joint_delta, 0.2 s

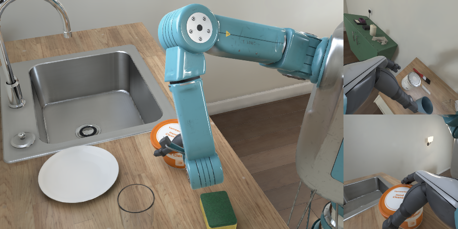R joints -47 138 9 116 -66 101 65, 226 -487 95, -28 -77 -57, -96 18 24, 96, tips 15 -18 120, 21 106 123, 4 112 122. L joints 70 24 -24 109 66 -93 95, 517 61 304, -6 -88 -48, -93 -13 35, 96, tips 15 12 123, 21 -106 124, 4 -106 125. Torso joints 311. Camera 929 -170 755, -72 -33 -61, -42 91 1

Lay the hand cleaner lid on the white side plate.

R500500500500500500500478t500528505i500480504m500487502
